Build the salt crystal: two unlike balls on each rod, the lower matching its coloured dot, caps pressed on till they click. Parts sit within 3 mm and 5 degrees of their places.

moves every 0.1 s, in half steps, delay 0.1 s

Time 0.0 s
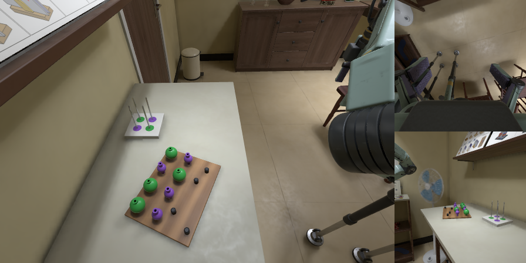C546 R607584366500600500528500596120e563551293

hold
B502499500
B509495500
B519490500
B528485500
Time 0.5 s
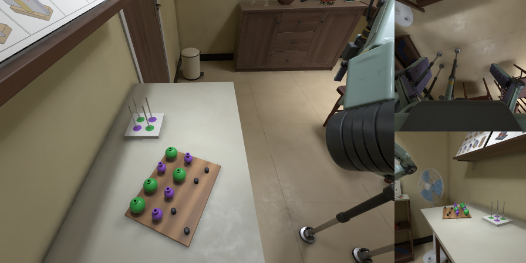C546 R604583369500600500528500596120e560551295

B537480500
B543476500
B549473500
B554470500
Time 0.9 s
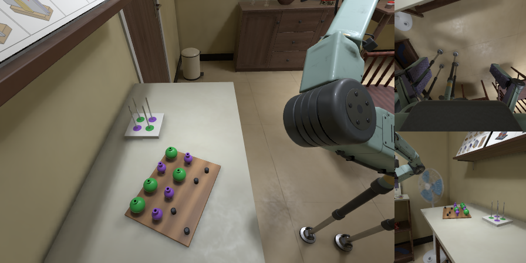C546 R590584383500600500528500596120e546551310

B559468500
B559468500
B560467500
B560467500
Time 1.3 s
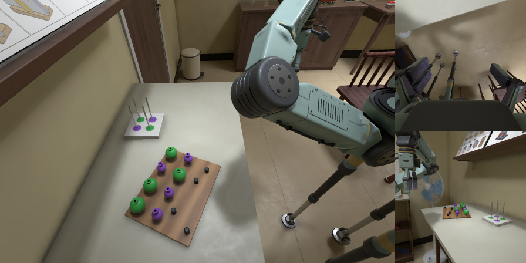C546 R569584404500600500528500596120e525551330

B558468500
B554470500
B548474500
B541478500
